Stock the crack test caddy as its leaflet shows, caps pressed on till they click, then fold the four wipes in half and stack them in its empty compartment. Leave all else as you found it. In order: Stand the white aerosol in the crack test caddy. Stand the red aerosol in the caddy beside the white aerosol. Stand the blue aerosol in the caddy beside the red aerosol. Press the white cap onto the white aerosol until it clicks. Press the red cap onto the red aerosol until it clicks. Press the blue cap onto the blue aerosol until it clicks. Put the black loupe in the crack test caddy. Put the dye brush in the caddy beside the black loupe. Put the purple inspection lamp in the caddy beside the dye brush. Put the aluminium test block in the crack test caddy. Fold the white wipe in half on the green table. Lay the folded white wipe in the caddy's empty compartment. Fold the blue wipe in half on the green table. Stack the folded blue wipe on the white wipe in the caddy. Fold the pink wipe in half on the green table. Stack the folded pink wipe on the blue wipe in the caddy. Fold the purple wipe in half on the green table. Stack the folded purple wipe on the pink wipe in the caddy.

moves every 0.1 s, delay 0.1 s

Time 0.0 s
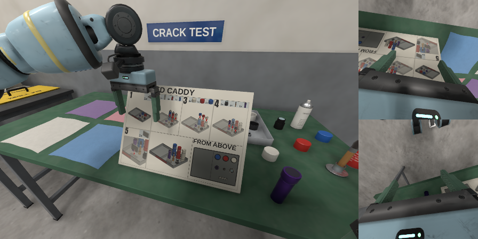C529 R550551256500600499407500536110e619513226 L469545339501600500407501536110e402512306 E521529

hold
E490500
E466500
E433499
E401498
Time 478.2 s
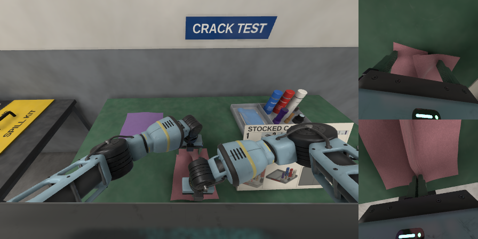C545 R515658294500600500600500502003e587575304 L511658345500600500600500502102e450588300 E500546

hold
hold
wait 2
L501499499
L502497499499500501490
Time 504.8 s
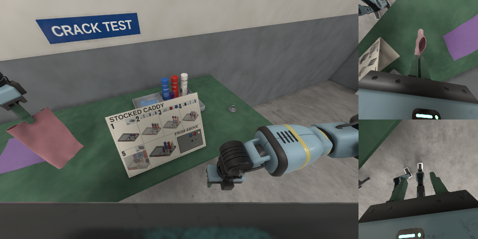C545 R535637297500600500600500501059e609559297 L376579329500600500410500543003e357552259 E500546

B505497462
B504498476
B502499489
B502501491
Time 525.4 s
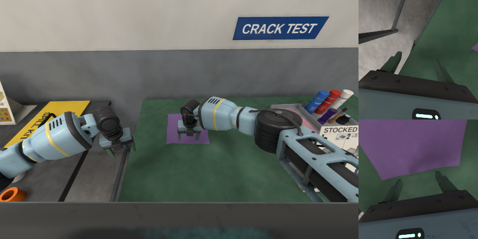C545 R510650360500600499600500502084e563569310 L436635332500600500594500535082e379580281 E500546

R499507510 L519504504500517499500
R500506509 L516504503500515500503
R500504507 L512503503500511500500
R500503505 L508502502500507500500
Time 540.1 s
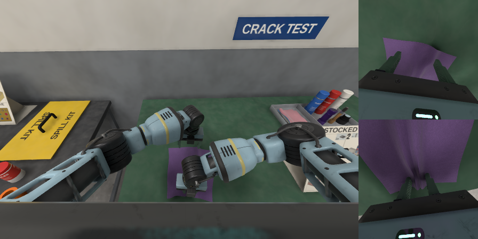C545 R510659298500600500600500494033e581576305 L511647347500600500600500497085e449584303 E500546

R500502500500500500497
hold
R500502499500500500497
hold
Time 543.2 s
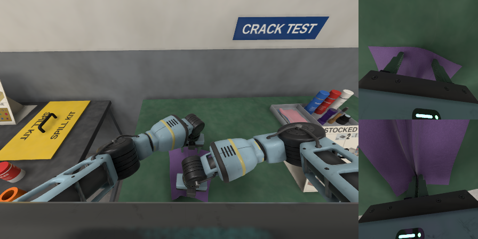C545 R510659298500600500600500494005e581577305 L514659348501600500600499494074e456587299 E500546

hold
L498502500500500500497
hold
L498501500500500501497
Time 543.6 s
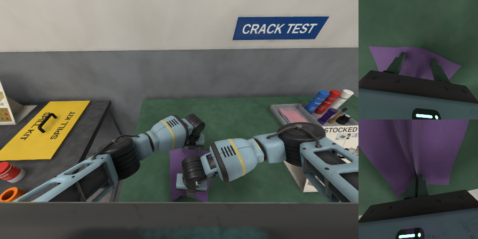C545 R510659298500600500600500494005e581577305 L514659348501600500600499494066e456587299 E500546

hold
L499502500500500501497
hold
L499502500499499501497
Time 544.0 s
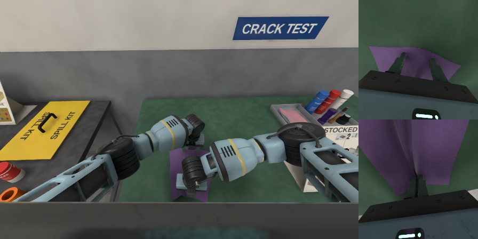C545 R510659298500600500600500494005e581577305 L514659348501600500600499494061e456587299 E500546

hold
L498502500500500501497
hold
L498502500500500500497
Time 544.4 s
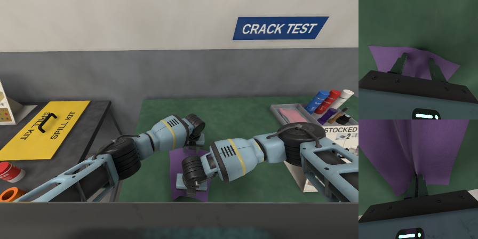C545 R510659298500600500600500494005e581577305 L514659348501600500600499494056e456587299 E500546

hold
L498501500500500501497
hold
L498502500500500501497
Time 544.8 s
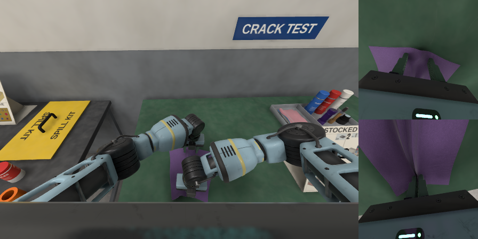C545 R510659298500600500600500494005e581577305 L514659348501600500600499494051e456587299 E500546

hold
L498502500500500501497
hold
L498502500499500500497
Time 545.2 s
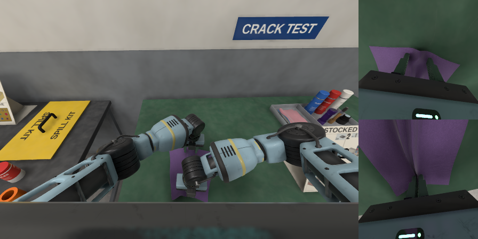C545 R510659298500600500600500494005e581577305 L514659348501600501600500494046e456587299 E500546

hold
L498501500500499501497
hold
L499502500500500501497
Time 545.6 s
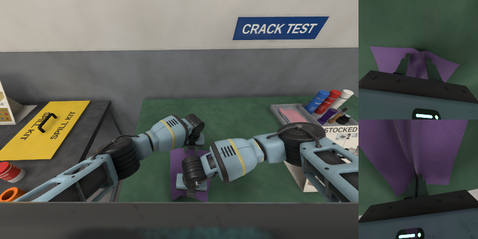C545 R510659298500600500600500494005e581577305 L514659348501600500600499494041e456587299 E500546

hold
L499502500500500500497
hold
L499501500500500501497
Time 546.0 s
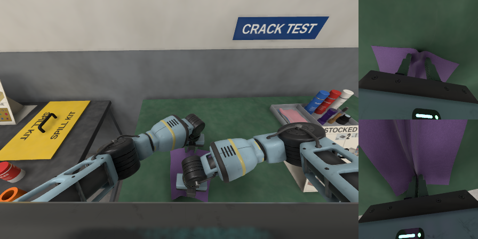C545 R510659298500600500600500494005e581577305 L514659348501600500600499494036e456587299 E500546

hold
L499502500499500500497
hold
L499501500500500500497
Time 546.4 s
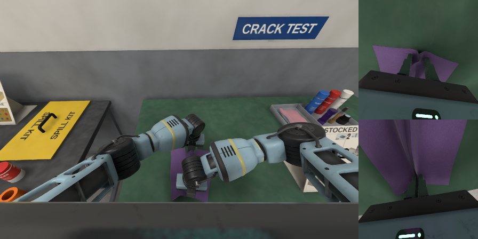C545 R510659298500600500600500494005e581577305 L514659348500600500600500494031e456587299 E500546

hold
L499502500500500501497
hold
L499501500500500500497
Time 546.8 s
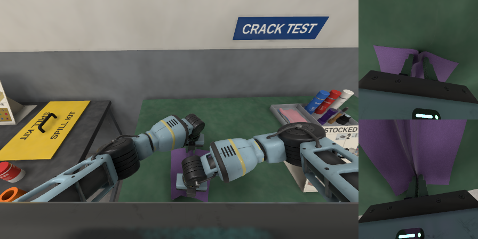C545 R510659298500600500600500494005e581577305 L514659348500600500600500494027e456587299 E500546

hold
L499502500500500500497
hold
L500501500500500501497
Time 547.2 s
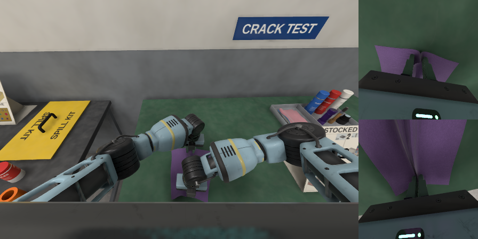C545 R510659298500600500600500494005e581577305 L514659348501600500600499494022e455587299 E500546

hold
L500502500500500500497
hold
L499501500500499500497
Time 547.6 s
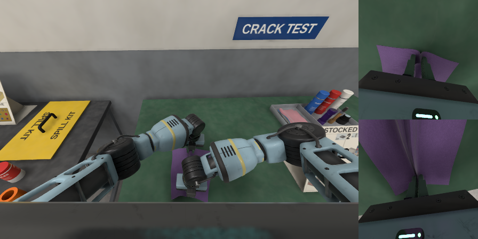C545 R510659298500600500600500494005e581577305 L514659348500600500600500494017e456587299 E500546

hold
L499502500499500500497
hold
R501502500500500500497 L499501500500500500497
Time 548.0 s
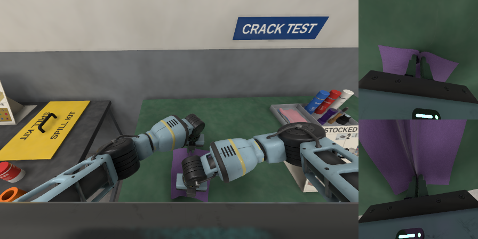C545 R510659298500600500600500494005e581577305 L514659348500600500600500494012e456587299 E500546

hold
L500502500500500501497
R500502500500500500507
L499501501500500500500
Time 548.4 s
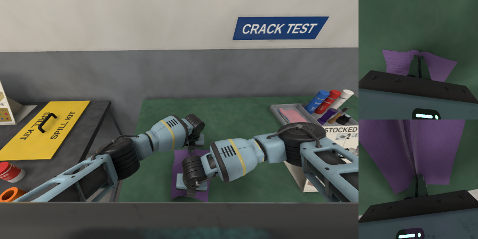C545 R510659298500600500600500494004e581577305 L514659348500600500600500494004e456587299 E500546

hold
L499502501500500500497
hold
hold
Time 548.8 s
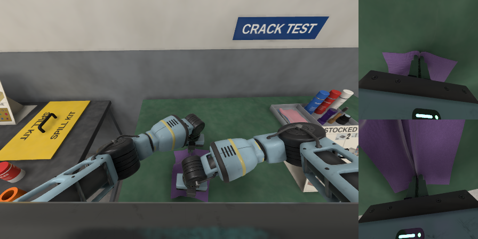C545 R510659298500600500600500494004e581577305 L514659348500600500600500493003e456587299 E500546

L500501501500499500507
R500502499500500500510
R500502499500500500508
hold
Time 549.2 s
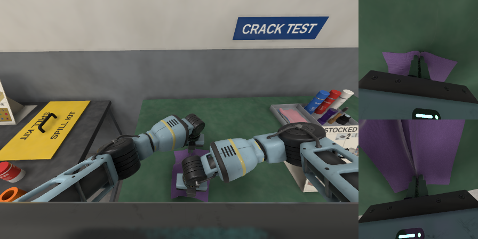C545 R510659298500600500600500494010e581577305 L514659348500600500600500494003e456587299 E500546

R501502500
R501502500500500500508
hold
hold
hold
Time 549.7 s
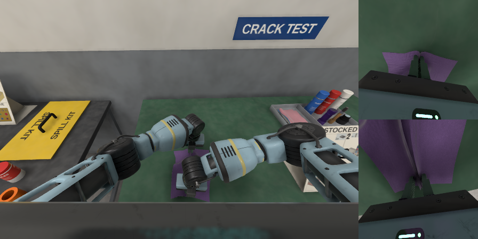C545 R509659298499600500600501494020e581577305 L514659348500600500600500494003e456587299 E500546

R501502499499500499509
hold
R501502500500500500500
hold
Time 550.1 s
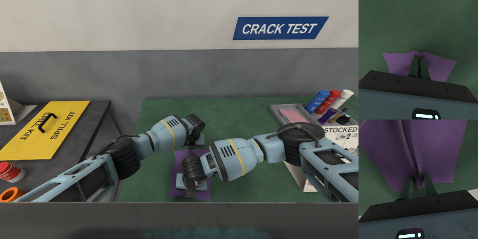C545 R509659298500600500600500494029e581577305 L514659348500600500600500494003e456587299 E500546

R501502499500500500509
hold
hold
hold
R502502499500500500509
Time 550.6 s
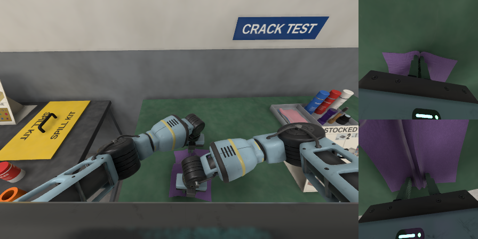C545 R509659298500600500600500494037e581577305 L514659348500600500600500494003e456587299 E500546

hold
hold
hold
R501502500499500499508
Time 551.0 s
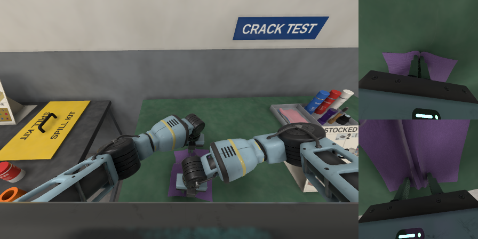C545 R509659298499600501600501494045e581577305 L514659348500600500600500494003e456587299 E500546

hold
R502502500
hold
R502502500500499500509
hold
